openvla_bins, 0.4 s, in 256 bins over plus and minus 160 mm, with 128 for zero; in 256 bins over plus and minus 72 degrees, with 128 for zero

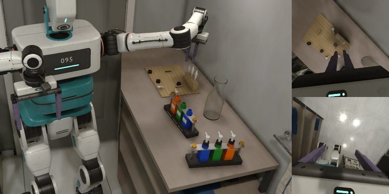R -378 84 1242, -10 80 59, -87 22 -45, 128. L 234 -198 1859, -11 81 58, 93 29 -24, 23. Base. Camera 1088, 10 -81 -58

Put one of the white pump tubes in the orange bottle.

128 128 128 128 128 128 255 139 115 172 129 114 118 45 128 128 128
